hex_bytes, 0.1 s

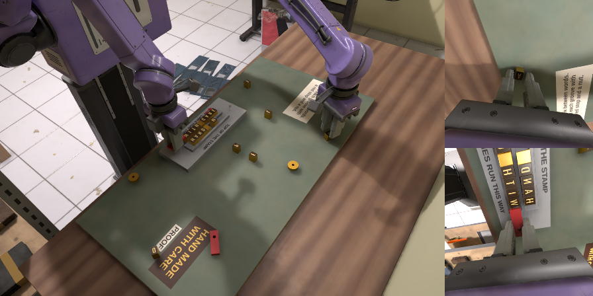R -173 624 560, 0 100 0, 79 0 -62, 17. L 226 637 588, 0 100 0, -48 0 88, 22. Camera 687, -6 76 65, 100 8 0

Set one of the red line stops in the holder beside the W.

80080182F800800800EA87FA80282E800800800C45
